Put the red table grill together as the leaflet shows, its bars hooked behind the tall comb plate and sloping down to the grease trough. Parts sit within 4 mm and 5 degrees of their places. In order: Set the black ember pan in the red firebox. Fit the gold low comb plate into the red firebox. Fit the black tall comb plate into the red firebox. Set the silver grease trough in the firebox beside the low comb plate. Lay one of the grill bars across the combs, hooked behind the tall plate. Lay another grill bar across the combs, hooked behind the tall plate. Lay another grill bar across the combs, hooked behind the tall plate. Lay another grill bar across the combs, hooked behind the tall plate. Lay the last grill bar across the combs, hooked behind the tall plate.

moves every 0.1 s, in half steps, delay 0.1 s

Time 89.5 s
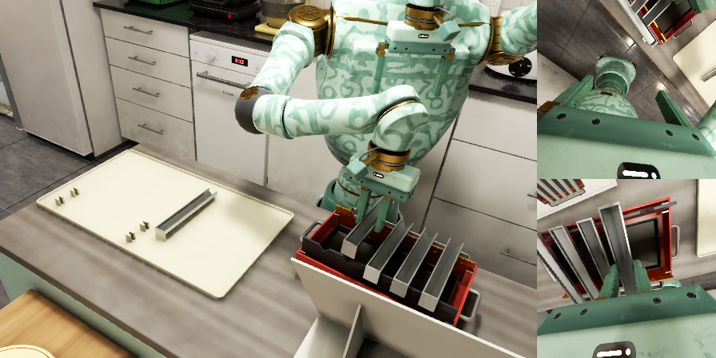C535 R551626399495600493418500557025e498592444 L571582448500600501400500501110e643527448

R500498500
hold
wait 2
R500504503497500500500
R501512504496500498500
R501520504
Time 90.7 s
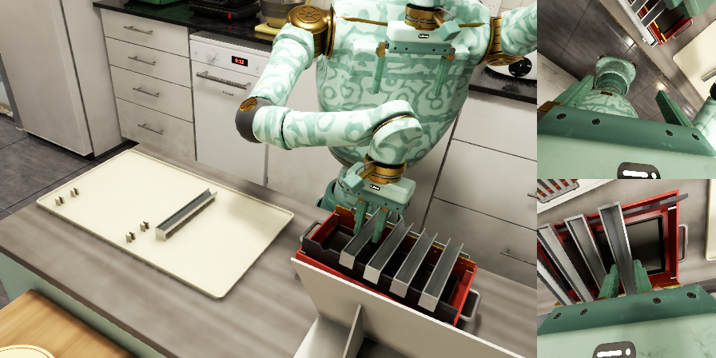C535 R551634400496600492418501557025e498598446 L571582448500600501400500501110e643527448

R500504500
hold
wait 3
R500500500500500500510
R500500500500500500509
hold
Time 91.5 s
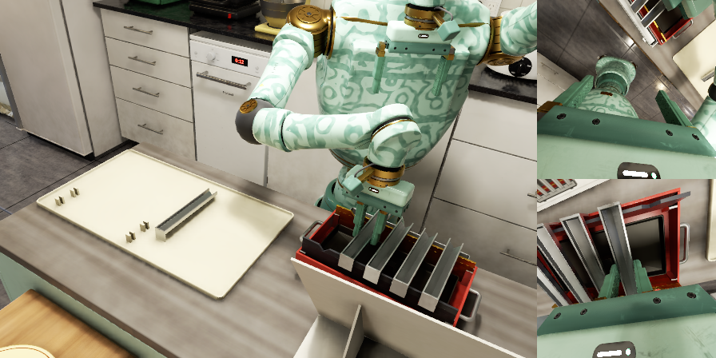C535 R551635400496600492418501557027e498599447 L571582448500600501400500501110e643527448

hold
R501494502
R501484502
R498466501
R497444502
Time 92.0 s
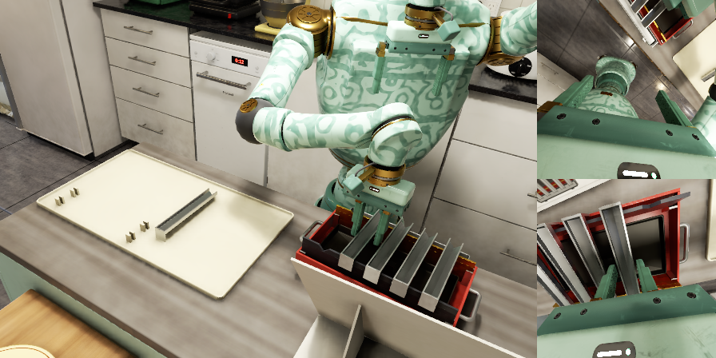C535 R551633400496600492418501557034e498598446 L571582448500600501400500501110e643527448

R477446510
R442468523502498499500
R413494534e425502543
R400510540e419516558
R398516541502498499500e422516563
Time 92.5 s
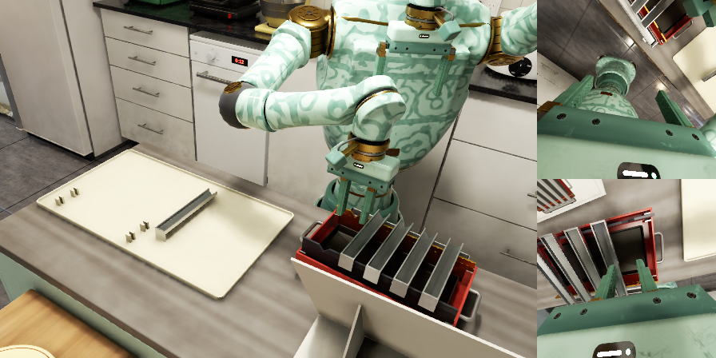C535 R541624404496600492417502556034e487591450 L571582448500600501400500501110e643527448

R398518541503498500500e424514569
R400520540503498500500e431512571
R398520541503498500500e436508575
R398520541503498500500e440502577
R400518540503498500500e447500579
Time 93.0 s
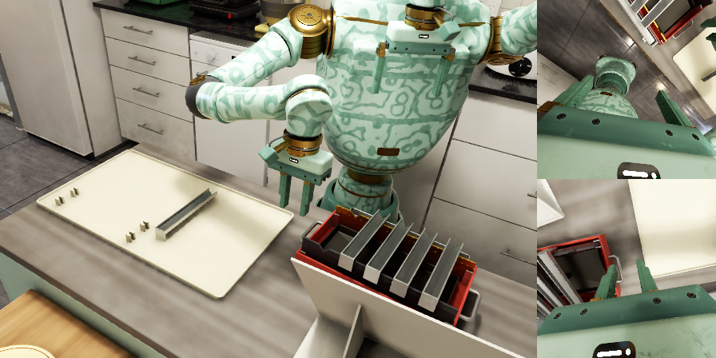C535 R514629414497600493416502555034e468595468 L571582448500600501400500501110e643527448

R398518541503498500500
R399518542503498500500
R400518540
R401518538503498500500
R401516538
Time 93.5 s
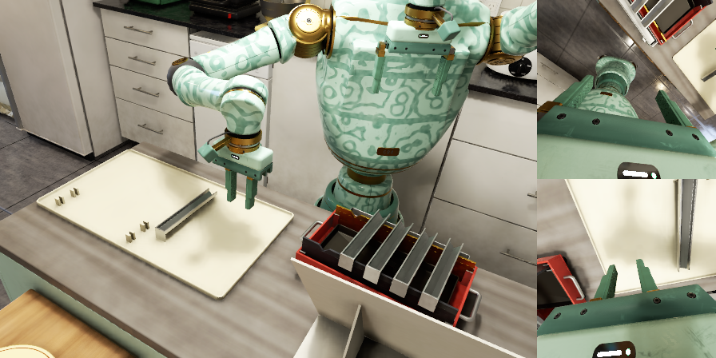C535 R491634423498600495415501553034e455592489 L571582448500600501400500501110e643527448

R400516540
R409518538501498502500
R424522532
R448522521500498500500
R474522509
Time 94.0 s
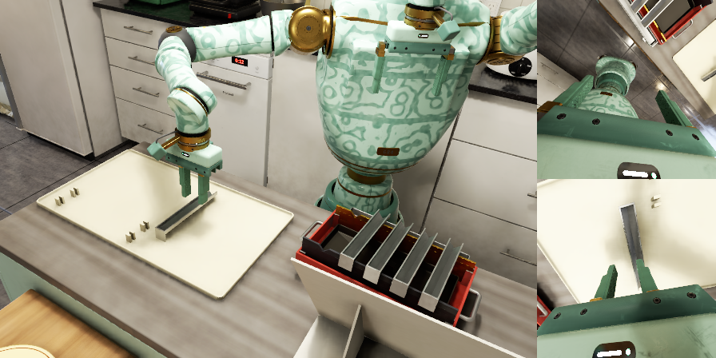C535 R464639433498600496415500552034e449579505 L571582448500600501400500501110e643527448

R492518503
hold
hold
R501498502
hold
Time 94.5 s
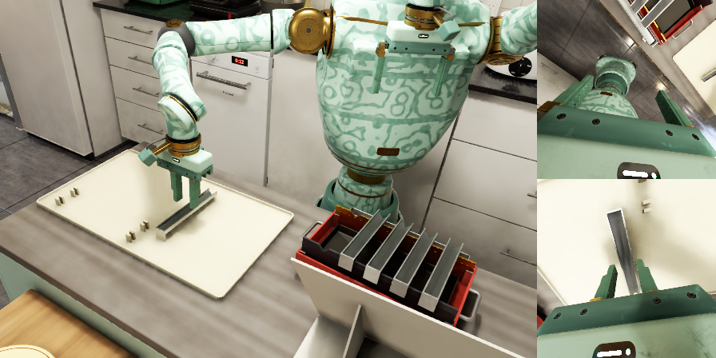C535 R461643434498600496414500552034e448577506 L571582448500600501400500501110e643527448

hold
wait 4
R502500499
hold
R500498500
hold
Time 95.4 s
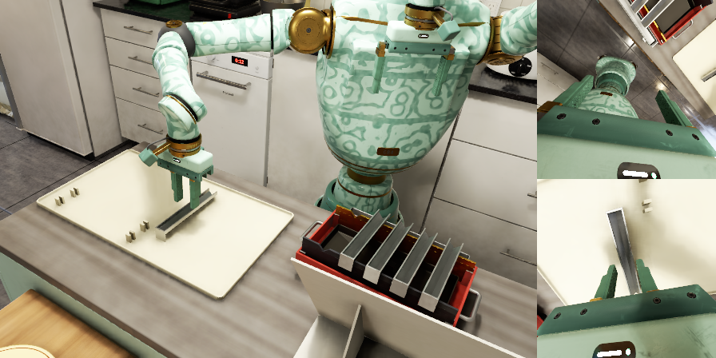C535 R461643434498600496414500552034e448577506 L571582448500600501400500501110e643527448

hold
R500508503
R500520503503500500500
R500528503
R500530500
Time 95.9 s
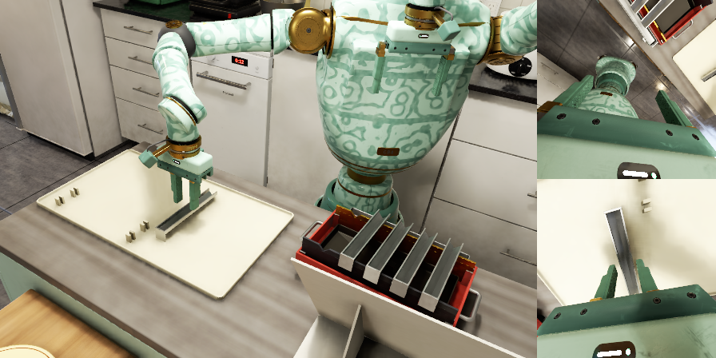C535 R461645434498600497414500552034e448578506 L571582448500600501400500501110e643527448

R500526500
R501520502
hold
hold
hold
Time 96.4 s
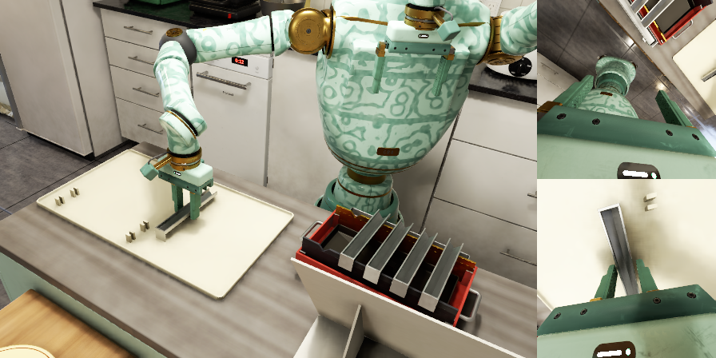C535 R461651434498600497414499552034e449582506 L571582448500600501400500501110e643527448

R500500500500498500466
hold
hold
hold
R501494502
R501484502
